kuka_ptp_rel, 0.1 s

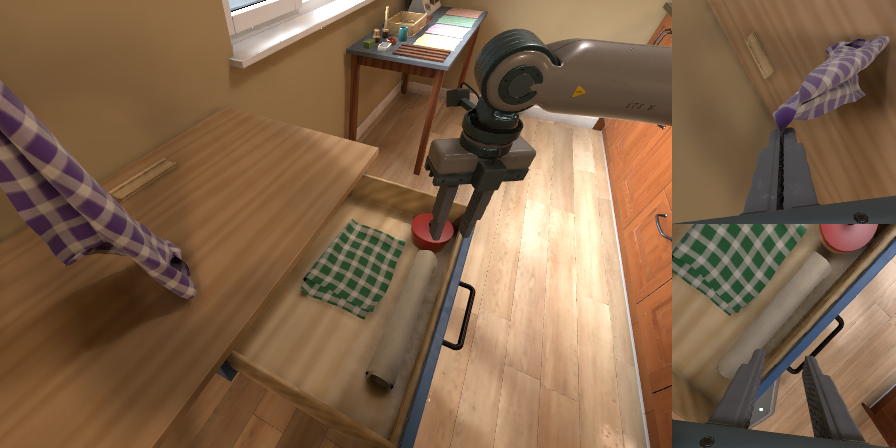R joints 102 52 -91 127 -79 92 75, 476 -239 988, 0 0 -100, 1 -100 0, 41. L joints 150 54 -98 114 -73 112 -4, 470 364 1330, 45 25 -86, -72 -46 -51, 2. Torso joints 652. Base. Head -6 46. Camera 135 -8 1379, 69 -7 -72, -10 -100 0

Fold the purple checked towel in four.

L: PTP_REL {A1 1.64, A2 0.54, A3 -0.29, A4 0.34, A5 0.40, A6 0.66, A7 0.03}
L: GRIP(0.0)
